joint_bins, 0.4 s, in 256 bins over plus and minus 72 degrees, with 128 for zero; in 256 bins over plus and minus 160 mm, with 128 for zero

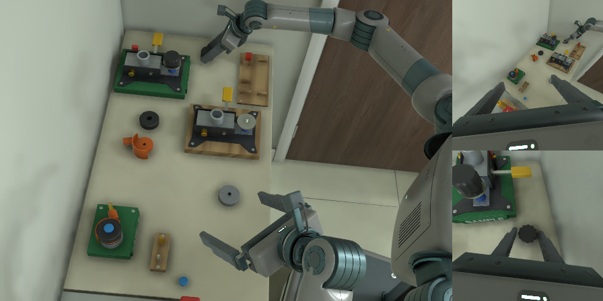R joints 65 56 -65 75 -115 60 20, 790 -511 783, 53 0 -85, 0 -100 0, 59. L joints 99 61 -45 132 -81 90 42, 493 235 1193, 62 -39 -68, -54 -84 0, 128. Torso joints 593. Base. Camera 451 649 2049, 11 -54 -84, -94 -32 8

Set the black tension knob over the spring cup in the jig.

130 129 129 129 129 131 128 76 128 128 128 128 128 128 128 255 128 128 128 128
